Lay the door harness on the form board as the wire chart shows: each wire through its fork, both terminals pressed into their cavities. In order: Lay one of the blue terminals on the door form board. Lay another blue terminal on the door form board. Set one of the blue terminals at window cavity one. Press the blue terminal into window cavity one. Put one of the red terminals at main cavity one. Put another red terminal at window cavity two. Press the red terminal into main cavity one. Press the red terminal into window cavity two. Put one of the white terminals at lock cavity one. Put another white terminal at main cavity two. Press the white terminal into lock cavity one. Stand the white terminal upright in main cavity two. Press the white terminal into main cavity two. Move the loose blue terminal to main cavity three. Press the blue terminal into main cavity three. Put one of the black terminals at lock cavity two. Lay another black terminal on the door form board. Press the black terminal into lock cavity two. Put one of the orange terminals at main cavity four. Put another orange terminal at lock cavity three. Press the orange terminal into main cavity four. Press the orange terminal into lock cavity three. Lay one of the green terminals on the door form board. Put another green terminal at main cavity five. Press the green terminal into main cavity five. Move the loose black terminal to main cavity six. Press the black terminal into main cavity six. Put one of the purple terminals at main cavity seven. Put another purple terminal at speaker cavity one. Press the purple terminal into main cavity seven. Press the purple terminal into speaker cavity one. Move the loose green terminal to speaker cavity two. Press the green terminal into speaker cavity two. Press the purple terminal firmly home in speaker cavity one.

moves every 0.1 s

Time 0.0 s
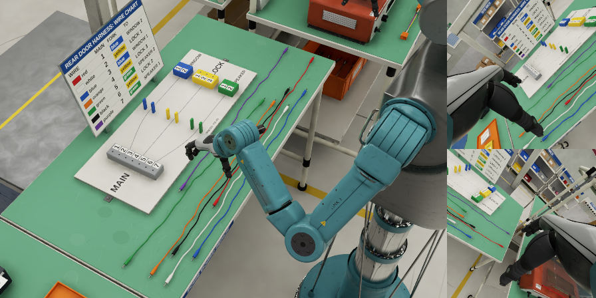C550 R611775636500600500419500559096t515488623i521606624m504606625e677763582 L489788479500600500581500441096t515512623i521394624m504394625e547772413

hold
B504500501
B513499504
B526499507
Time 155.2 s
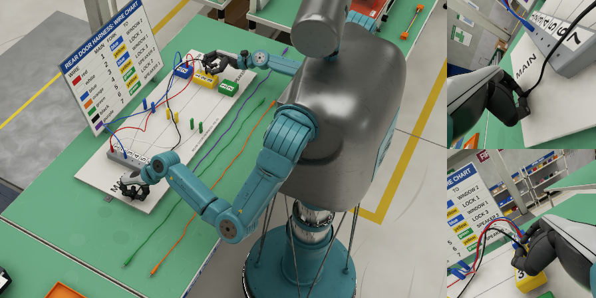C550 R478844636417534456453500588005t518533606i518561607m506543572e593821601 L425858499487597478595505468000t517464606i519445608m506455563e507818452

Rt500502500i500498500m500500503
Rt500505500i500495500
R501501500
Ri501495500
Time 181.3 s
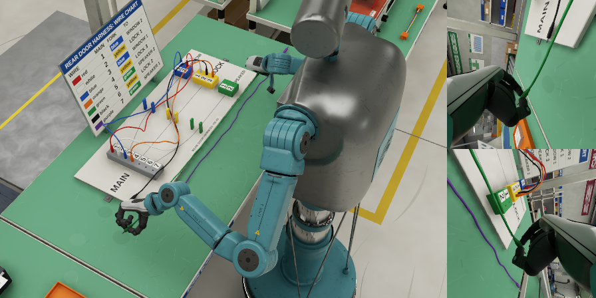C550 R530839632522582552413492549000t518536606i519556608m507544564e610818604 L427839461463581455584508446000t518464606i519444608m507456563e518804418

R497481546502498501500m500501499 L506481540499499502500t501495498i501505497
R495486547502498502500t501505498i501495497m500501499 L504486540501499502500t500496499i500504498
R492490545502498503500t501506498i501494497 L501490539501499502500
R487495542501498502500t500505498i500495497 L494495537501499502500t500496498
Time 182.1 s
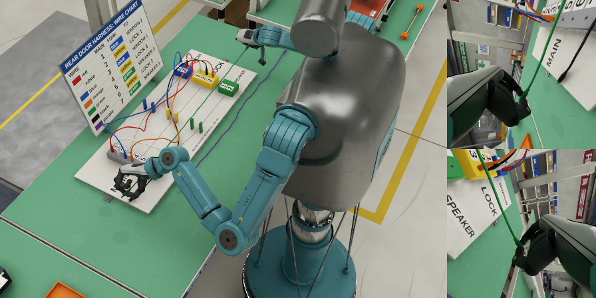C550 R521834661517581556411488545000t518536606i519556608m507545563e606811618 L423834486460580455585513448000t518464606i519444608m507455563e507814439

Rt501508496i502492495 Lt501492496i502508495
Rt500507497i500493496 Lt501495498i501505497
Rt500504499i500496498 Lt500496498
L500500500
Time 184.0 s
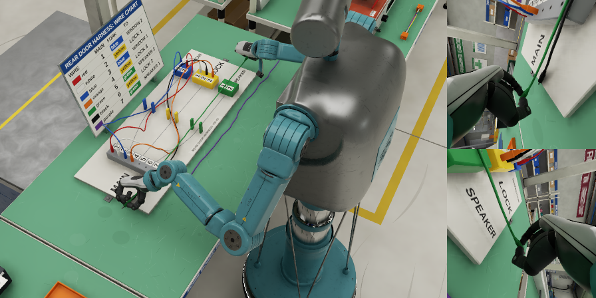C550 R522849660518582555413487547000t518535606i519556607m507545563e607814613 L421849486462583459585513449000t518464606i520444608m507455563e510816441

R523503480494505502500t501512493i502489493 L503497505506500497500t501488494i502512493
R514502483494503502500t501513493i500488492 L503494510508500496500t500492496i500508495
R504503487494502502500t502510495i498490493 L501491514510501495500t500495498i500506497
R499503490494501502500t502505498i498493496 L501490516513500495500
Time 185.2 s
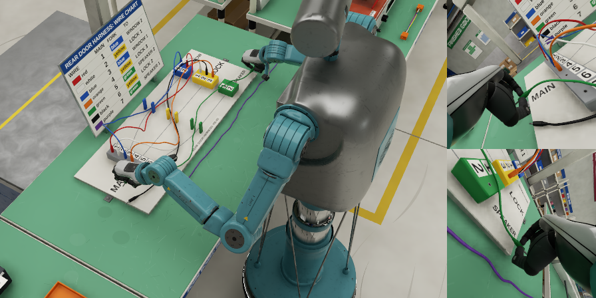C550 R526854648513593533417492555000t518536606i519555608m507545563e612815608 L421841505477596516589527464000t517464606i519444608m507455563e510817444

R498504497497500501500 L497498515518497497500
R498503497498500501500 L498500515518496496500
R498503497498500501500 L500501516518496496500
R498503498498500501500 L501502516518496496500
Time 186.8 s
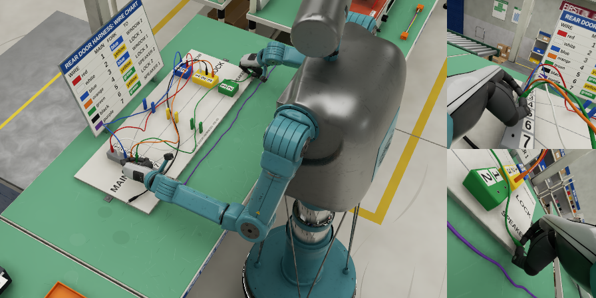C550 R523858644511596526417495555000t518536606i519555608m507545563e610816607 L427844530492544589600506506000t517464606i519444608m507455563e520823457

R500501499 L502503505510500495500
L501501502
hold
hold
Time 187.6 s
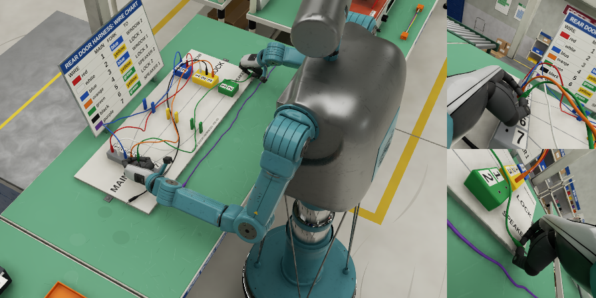C550 R523858644511596526417495555000t517536606i519555608m507545563e610817607 L428846532493536593600501507000t517464606i519444608m507455563e519823456

L500504499504500500500
L500502497508500501500
L500502496510500501500t501495497i501507495
L500503497510500501500t501493497i502508495
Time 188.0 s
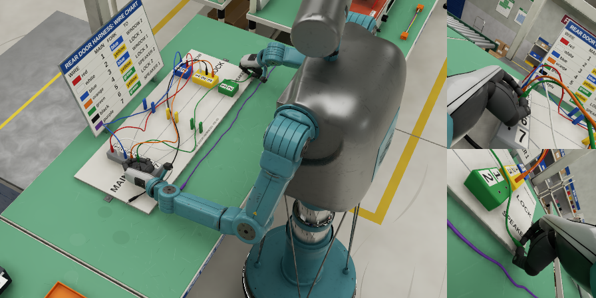C550 R523858644511596526417495555000t517536606i519555608m507545563e610816607 L427846531493525597600502507000t518464606i519445608m507455563e518822455

L500503498507500501500t501491496i502509494
Lt501490495i502511493
Lt501488494i502512492
Lt501487493i502513491
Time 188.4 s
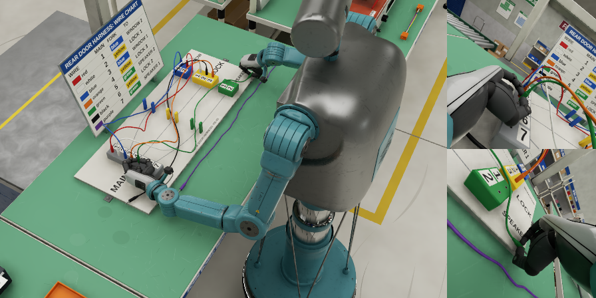C550 R523858644511596526417495555000t517536606i519555608m507545563e610817607 L428847531493521598600502507000t519464606i521445607m507455563e520823459

hold
hold
hold
hold
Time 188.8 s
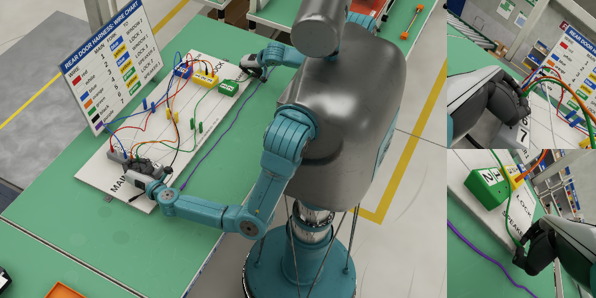C550 R523858644511596526417495555000t517536606i519555608m507545563e610817607 L427846531493521598600502507000t518464606i519445608m507455563e520823459

L501504499t501485491i503514489
L501506498t502482489i504517487
L502506498
L501505499t502480488i504518487
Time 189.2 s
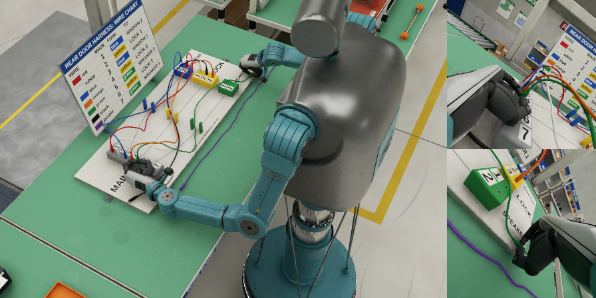C550 R523858644511596526417495555000t517536606i519555608m507545563e610817607 L428847531493521598600502507000t519463606i519445607m507455563e520824460

hold
hold
hold
L501502499t500490495i502510494
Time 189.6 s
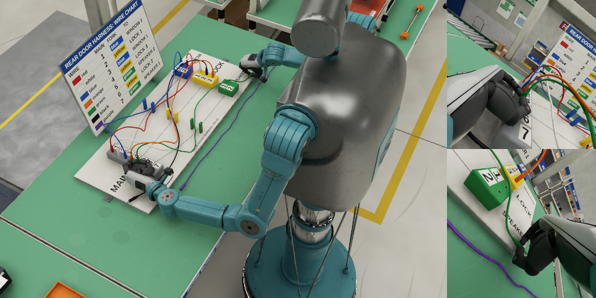C550 R523858644511596526417495555000t517536606i519555608m507545563e610817607 L427848531493521598600502507000t519463606i519445608m507455563e520824460

L501501499t500501500i500501500
L501500499i500499500
L500498499t500502500i500498500
L499494501495500499500t500502499i500498499
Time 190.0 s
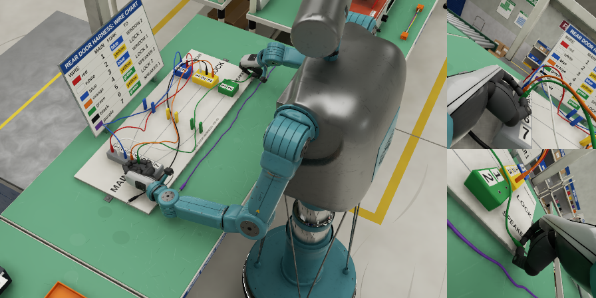C550 R523858644511596526417495555000t517536606i519555608m507545563e610817607 L428847531493522597600502507001t519465607i519443608m507455563e520824459

L500489502490500499500t500503501i500498500
L501487502489500499500t500504500i499497500e489492476
L500491501493500499500t500502500e497498493
L499496501t500500499i500497500m500501503
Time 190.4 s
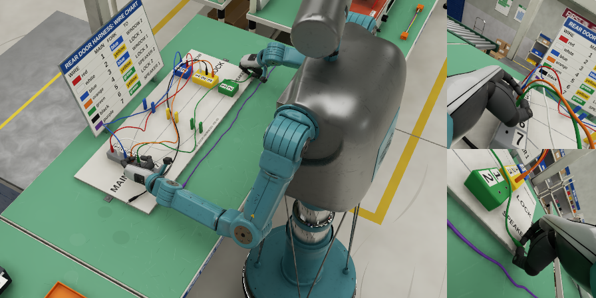C550 R523858644511596526417495555000t517536606i519555608m507545563e610817607 L428844531493534594600501507006t519469606i518440608m507455563e517821451

Lm500501506
Lt499499500
Lm500500506
Lt499496501i500505500m500500507
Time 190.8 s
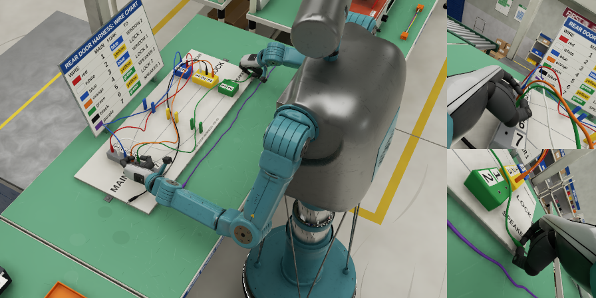C550 R523858644511596526417495555000t517536606i519555608m507545563e610817607 L428844531493534594600501507005t518467606i518438608m507457570e516821451

Lt500495500
L499500499i500505500
Lt500501500i501505500
L500501499t500502499i500502499
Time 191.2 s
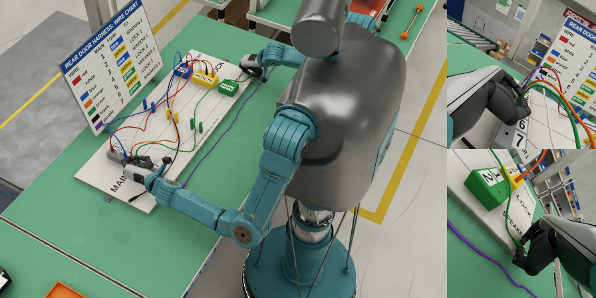C550 R523858644511596526417495555000t517536606i519555608m507545563e610817607 L427843531493534594600501507000t518465607i519444609m507457575e516821451

L501502500t500496497i501506496m500500498
L501504501t501490494i502508494m500500497
L501507501t501489494i502509494m500500497
L501510501t501489494i502510494m500500497
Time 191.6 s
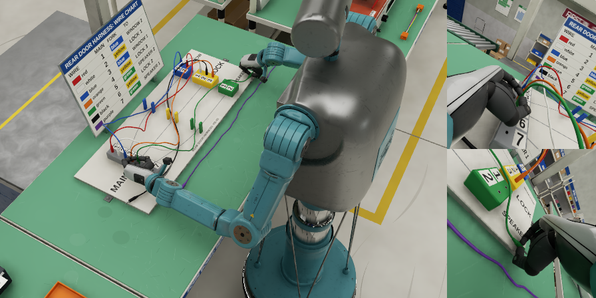C550 R524858644511596526417495555000t517536606i519555608m507545563e610817607 L427844531493533594600501507000t519463604i520446606m507456571e516821450

L502512500t501488494i502512493m500500497
L502512500t501486493i503513492m500500497
Lt500485492i503515490m500500497
Lt501485491m500500497
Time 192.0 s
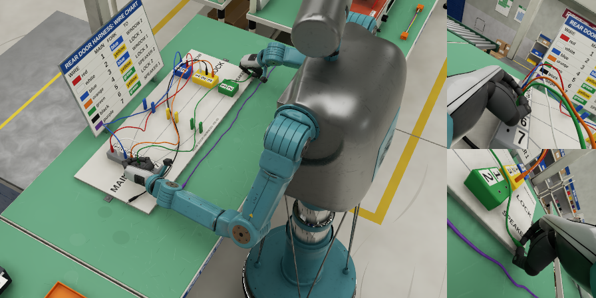C550 R524858644511596526417495555000t517536606i519555608m507545563e610817607 L427846531493533594600502507000t519462604i519446606m507456568e515821450

R499500500 Lm500500497
Lm500500497
hold
Rt501503499i501496498 Lt500490495i502510494
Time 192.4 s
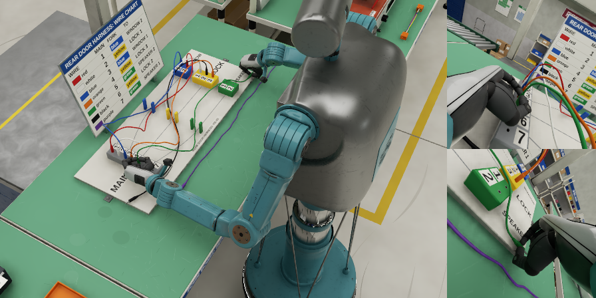C550 R524858644511596526417495555000t517536606i519555608m507545563e610817607 L427846532493534594600502507000t520462604i520446606m507456564e515821450

Rt500501500i500499500 L502505500t500498499i500503499m500500501
R500501500t500499500i500501500 L501504500t500501500i501500500
Rt500499500i500502500 L501502500t500501500i500499500
R501498501t500498500i500502499 L501499498498501500500t500502501i500498500
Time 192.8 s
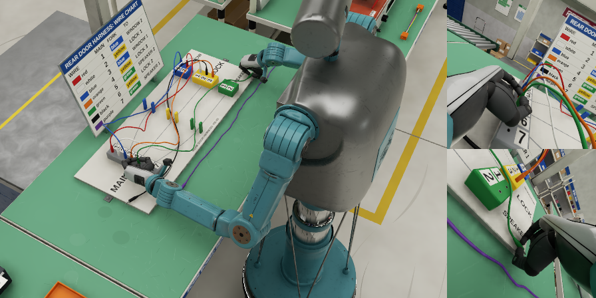C550 R524858644511596526417495555002t517534606i519557608m507545563e610817607 L428846531493534594600501507000t520464604i519444607m507456565e515821450

R502489502499499500500t500497501i500503500 L502493490491501502500t500502500i500498500
R504482505t500496500i499503500 L501488482485501504500t500504501i500498499
R508483509499499499500t500498499i499504500m500499503 L501487480483500506500t499502500i500496500m500500502
R510487513498500498500t500500499m500498507 L501491483483499507500t498501501i499496501m500500505
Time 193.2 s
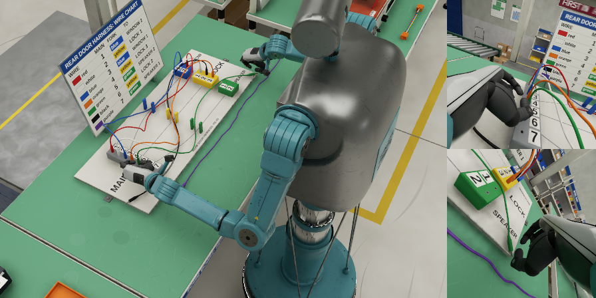C550 R526852647511596524416496554007t517531606i518561608m507544564e612815610 L428842524491553585599509505004t520468605i519440607m507456567e519821449

R512491516497500498500t500501500m500498507 L501493487484498508500m500500506
R514493519497499498500m500499507 L500494489484498509500t499500501m499500506
R516495519497499498500m500500505 L500495490484497509500
R515496519497499498500m500500502 L501496490484497509500t499501501
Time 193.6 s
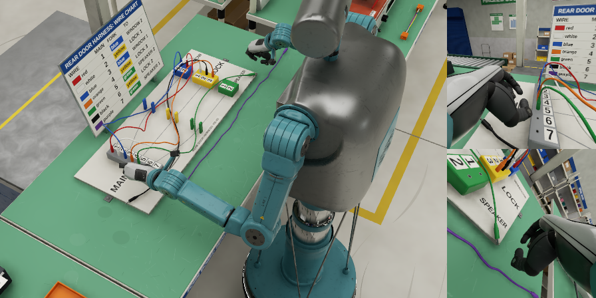C550 R532849654514597520416501554006t517532606i518562608m507543573e616810615 L428841519481569570597522505005t518468606i518438608m506457573e523823451

R515496519497499498500m500501502 L501496490484497510500m500500501
R515496519497500497500 L501496490483498510500
R515495519498500498500 L501496491483498509500
R515496520498499498500 L500497490484498508500
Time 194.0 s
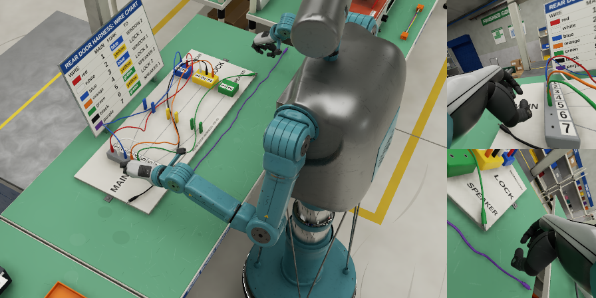C550 R538847662517597517415506553006t517532606i518562608m507544574e619805620 L428839514468580550593536501006t517468607i518438608m506457574e527824454

R516498520 L500499490484498506500
R517499519500499499500 L499501489484499504500
R517501519501499499500 L497502488483501501500
R518503519503499500500 L496505487483502498500
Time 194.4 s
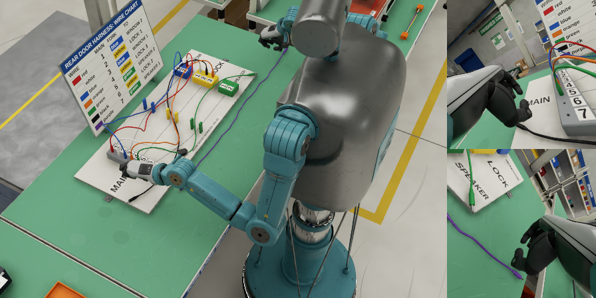C550 R545847671518597517414507551006t517532606i518562608m507544574e624800623 L427840508465589530592539492006t517468607i518438608m506457574e527824454

R518505519504499501500 L495507486483503495500
R519506519505499501500 L494509486483503492500
R519506519505498501500 L494509485483503491500
R519507519505498501500 L494509486483504492500
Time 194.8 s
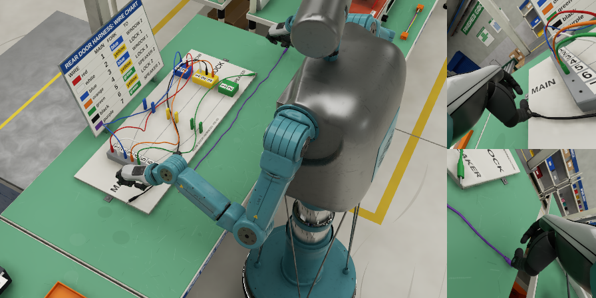C550 R553849679516596524413502550006t517532606i518562608m507544574e629798622 L425844501476597508594525479006t517468607i518438608m506457574e518822451

R519507519506499501500 L494509486483504492500
R519507519506499501500 L495510486484503491500
R519507519505499501500 L495510485484503491500
R516505517505499501500 L495509487485503493500
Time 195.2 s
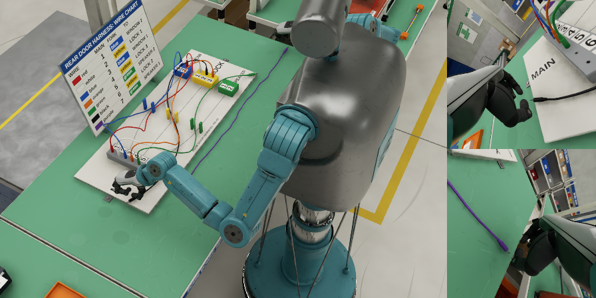C550 R561852687514594532412497548006t517532606i518562608m507544574e633796620 L423849494488598486595508470006t517468607i518438608m506457574e509818449

R510503510503499500500 L497505492491502496500
hold
hold
L500502503499506501500
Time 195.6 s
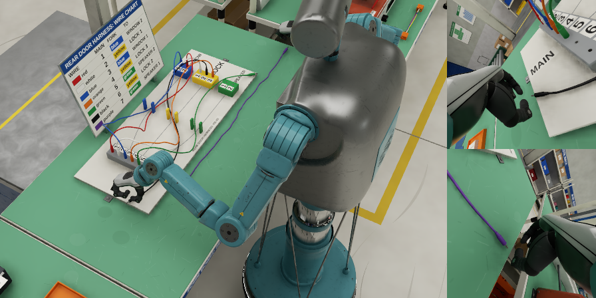C550 R562853689514593533412496547006t517532606i518562608m507544574e634795620 L423849493489598481595504468006t517468607i518438608m506457574e506817449

L501505505497513502500
L501507505497517503500e498493483
L501507504497517503500
L501507504497517502500
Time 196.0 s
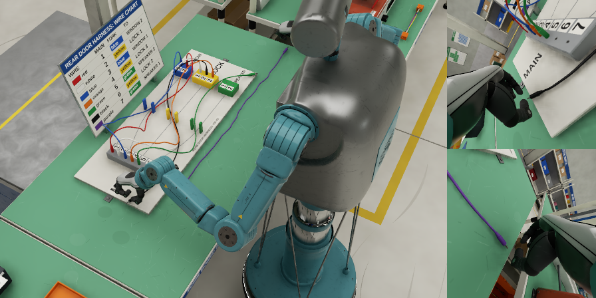C550 R562853689514593533412496548006t517532606i518562608m507544574e634795620 L423852495481596479584505447006t517468607i518438608m506457574e506815444

L501507504497517502500
L501507504497516502500
L501507504497515503500
L501507504498514502500
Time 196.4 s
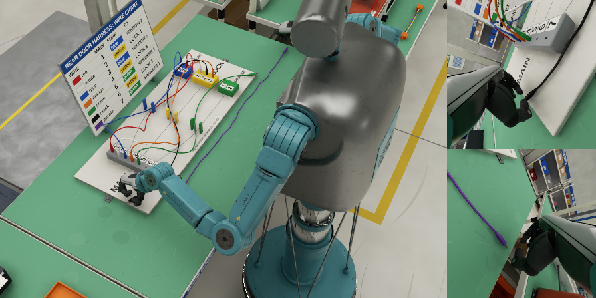C550 R562853689514593533412496548006t517532606i518562608m507544574e634795620 L423855496473594480570505428006t517468607i518438608m506457574e504812439

L501507503498512501500
L501507502499509501500
L501507501499505501500t500497500i500503500
L500506500t500495500i500505500
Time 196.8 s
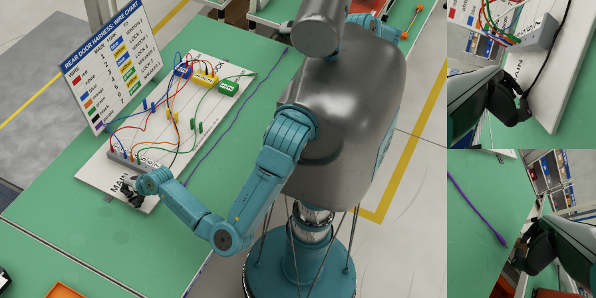C550 R562853689514593533412496548006t517532606i518562608m507544574e634795620 L423858497470593481561504421004t517467607i518440608m506457574e503810436

L500504500500501500500
Lt500497500i500505500
Lt500503500i500501500
Lt501499498i501503498m500500499
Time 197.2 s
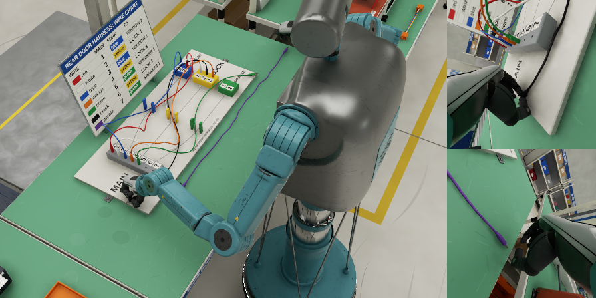C550 R562853689514593533412496548006t517532606i518562608m507544574e634795620 L423858497469593482561505421000t517465606i518443608m506457574e503810436

Lt501495496i501507496m500500497
Lt502491495i502509495
L500501500t501492496m500500497
Lt501490496i502510496m500500497
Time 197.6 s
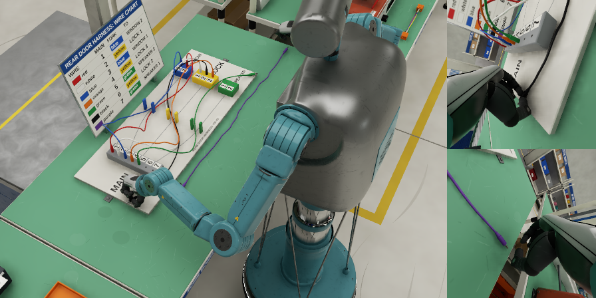C550 R562853689514593533412496548006t517532606i518562608m507544574e634795620 L423858497469593482561504421000t518465605i520444607m506457570e503810436

L501498501500499501500m500500497
L503493503500497502500i501510495m500500497
L504489505501494502500t501490495m500500497
L503488507503490502500t501494497i500507496m500500497
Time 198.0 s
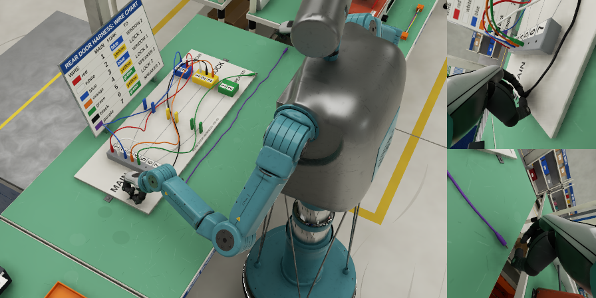C550 R562853689514593533412496548006t517532606i518562608m507544574e634795620 L424855499468593481565507425000t517464606i521445608m506457566e505812437

L502489508505486502500t501497498i499504497m500500497
L502490509506484501500
L502491510508484501500m500499498
L502492510509485500500
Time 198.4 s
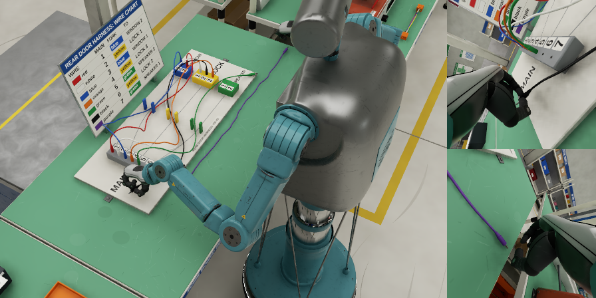C550 R562853689514593533412496548006t517532606i518562608m507544574e634795620 L425851503471594484580515442000t518465606i519445608m506456563e509817445

L502493510511488499500
L502492510513490499500
L502493509515493498500
L503494509517495498500
